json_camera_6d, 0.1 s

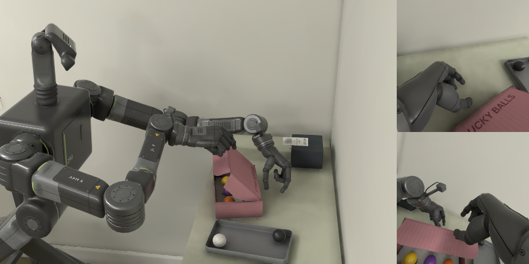R 85 54 1465, 59 59 55, 80 -44 -40, 20, tips 15 22 125, 15 71 126, 6 43 74, -10 40 66, -22 39 60. L 248 180 1558, -23 96 -17, -96 -20 18, 21, tips 15 -22 125, 16 -71 126, 7 -44 74, -10 -40 66, -21 -39 60. Base. Camera 1727, -5 -89 -46
{"right": {"position": [0.085, 0.054, 1.465], "rotation": [-0.001, -0.679, 0.734, 0.804, -0.437, -0.404], "gripper": 0.020, "thumb": [0.015, 0.022, 0.125], "index": [0.015, 0.071, 0.126], "middle": [0.006, 0.043, 0.074], "ring": [-0.010, 0.040, 0.066], "little": [-0.022, 0.039, 0.060]}, "left": {"position": [0.248, 0.180, 1.558], "rotation": [-0.138, -0.206, -0.969, -0.964, -0.196, 0.179], "gripper": 0.021, "thumb": [0.015, -0.022, 0.125], "index": [0.016, -0.071, 0.126], "middle": [0.007, -0.044, 0.074], "ring": [-0.010, -0.040, 0.066], "little": [-0.021, -0.039, 0.060]}, "base": [0.000, 0.000, 0.000]}

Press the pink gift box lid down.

{"right": {"position": [0.088, 0.067, 1.476], "rotation": [0.005, -0.682, 0.731, 0.801, -0.434, -0.411], "gripper": 0.020, "thumb": [0.015, 0.022, 0.125], "index": [0.015, 0.071, 0.126], "middle": [0.006, 0.043, 0.074], "ring": [-0.010, 0.040, 0.066], "little": [-0.021, 0.039, 0.060]}, "left": {"position": [0.247, 0.180, 1.558], "rotation": [-0.140, -0.205, -0.969, -0.964, -0.197, 0.181], "gripper": 0.021, "thumb": [0.015, -0.022, 0.125], "index": [0.015, -0.071, 0.126], "middle": [0.007, -0.044, 0.074], "ring": [-0.010, -0.040, 0.065], "little": [-0.021, -0.039, 0.060]}, "base": [0.000, 0.000, 0.000]}
